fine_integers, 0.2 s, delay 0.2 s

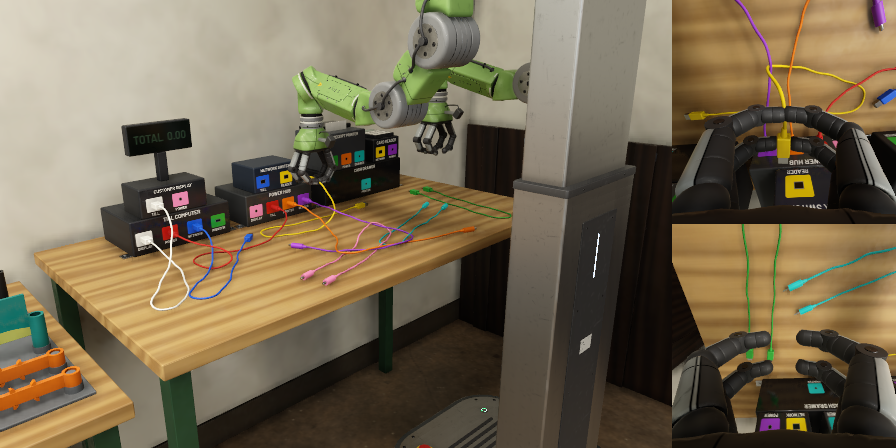R 402 -188 146, 0 0 -100, -1 100 0, 24, tips 18 -20 130, 18 20 130, -18 20 130, -18 -20 130. L 491 184 109, 0 -1 -100, 10 99 -1, 0, tips 19 4 129, 18 -4 129, -18 -13 130, -18 13 130. Base. Camera -666 1097 477, 72 -62 -31, -65 -76 -2
40169,-18846,14570,-129,31390,37,2405,1819,-1989,13038,1842,2017,13033,-1842,2023,13042,-1842,-2035,13039,49133,18414,10907,1620,31367,-109,0,1923,439,12914,1842,-433,12900,-1842,-1307,12967,-1842,1318,12951,0,0,0

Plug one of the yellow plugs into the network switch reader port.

40261,-18833,14528,-129,31396,34,2436,1821,-1980,13039,1842,2083,13050,-1842,2044,13045,-1842,-2087,13055,52072,19754,10450,-98,31395,-18,0,1784,-1901,10695,1842,3036,9134,-1842,2409,9278,-1842,-2288,9364,2,4,-1
